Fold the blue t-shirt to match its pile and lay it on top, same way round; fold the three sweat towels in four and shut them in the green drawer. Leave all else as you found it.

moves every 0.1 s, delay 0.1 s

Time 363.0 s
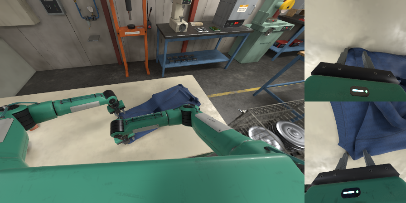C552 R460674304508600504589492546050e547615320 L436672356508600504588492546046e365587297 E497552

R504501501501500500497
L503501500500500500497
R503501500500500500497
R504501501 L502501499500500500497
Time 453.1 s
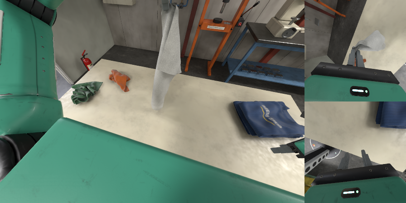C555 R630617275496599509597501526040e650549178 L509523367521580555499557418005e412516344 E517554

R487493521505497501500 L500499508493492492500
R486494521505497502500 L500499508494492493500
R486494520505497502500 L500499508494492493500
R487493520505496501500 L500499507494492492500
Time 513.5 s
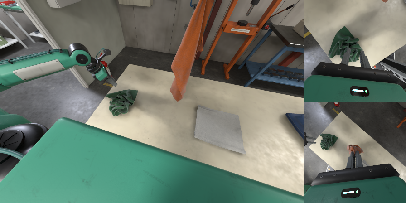C555 R547517374481588544583490554004e615511289 L442607362534592520550500414030e348556295 E517554

hold
hold
hold
hold
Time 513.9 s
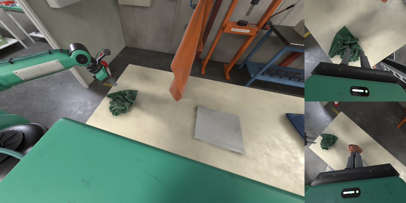C555 R547517374481588544583490554004e615511289 L442607362534592520550500414030e348556295 E517554

hold
hold
hold
R502500498499504503500 L506498499501500498500
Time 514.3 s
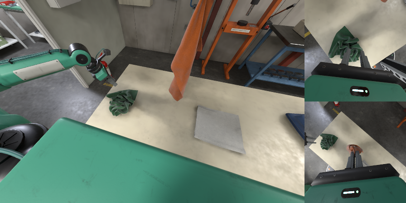C555 R548517374481588544583490554004e615511289 L442607362534592520550500414030e348556295 E517554

R503500499497509505500 L511497500502500497500
R504500500497510505500 L513496500502500496500
R503499500497510505500 L514496500502500496500
R503499499497510505500 L514496500502500496500
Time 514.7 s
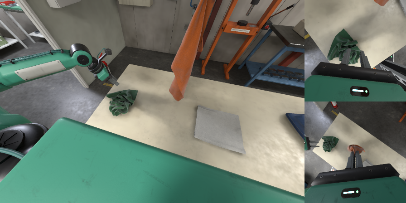C555 R548518374481588543590497544004e615511289 L446606362538590522550500414030e349556297 E517554

R503499499497510505500 L513496500503500496500
R503500499497510505500e499498500 L513497500503500496500
R503500499497510505500 L514497500502500496500
R504499499497510505500 L513496500502500496500
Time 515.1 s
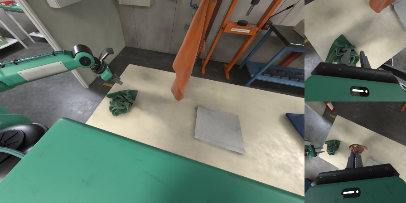C555 R549518375481589542595505532004e615511289 L451605363543587525550500414030e349557298 E517554

R504500500497510505500 L513496500502500496500
R503500500497510505500 L513496500503500496500
R503500499497510505500 L513496500503500496500
R503499499497510506500 L514496500502500496500
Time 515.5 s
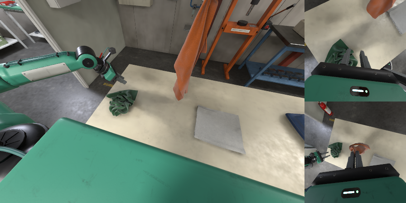C555 R550518375481590540598513517004e615511289 L457604364548583528550500414030e350557300 E517554

R503499499497510506500 L514496500502500496500
R504500499497510505500 L513496500502500496500
R504500499498510505500 L513496500503500496500
R503499500498510505500 L514496499503500496500
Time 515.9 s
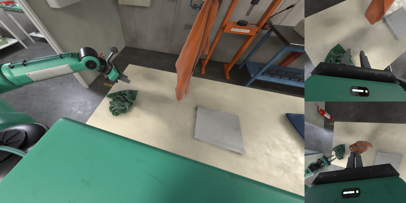C555 R551519376480590539598522501004e615511289 L462603364553579530550499414030e352558302 E517554

R503499499497510505500e498498500 L515496499502500496500
R503501499496510504500 L517496499503500496500
R504501500497510504500 L518495498503499495500e506500510
R504501500497510504500 L519494497503499495500
